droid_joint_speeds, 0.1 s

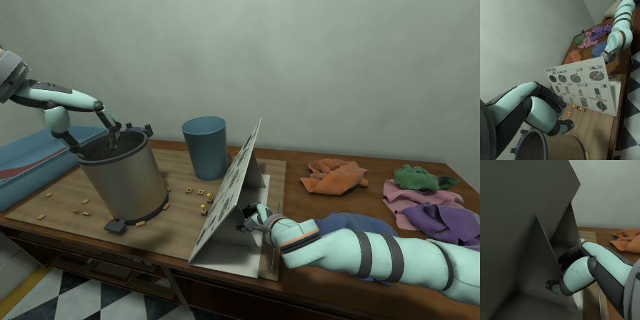R joints 79 33 -72 111 42 -68 145, 486 123 919, 2 74 -68, 100 -3 0, 26, tips 13 20 105, 18 59 105, 3 59 105. L joints 38 98 23 114 151 -114 50, 380 332 1185, 0 1 -100, -87 50 0, 24, tips 12 -21 104, 18 -57 106, 3 -57 105. Torso joints 195. Base. Camera 182 26 1333, 79 24 -56, 26 -96 -5

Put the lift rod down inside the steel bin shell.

[0.08, 0.25, 0.12, 0.24, 0.25, -0.07, -0.04, 0.68, 0.000, 0.000, 0.000, 0.000, 0.000, 0.000, 0.000, 0.000, 0.000, 0.00, 0.00, 0.00, 0.00, 0.00, 0.00, 0.00, 0.70, 0.000, 0.000, 0.000, 0.000, 0.000, 0.000, 0.000, 0.000, 0.000, 0.000, 0.000, 0.000, 0.00]
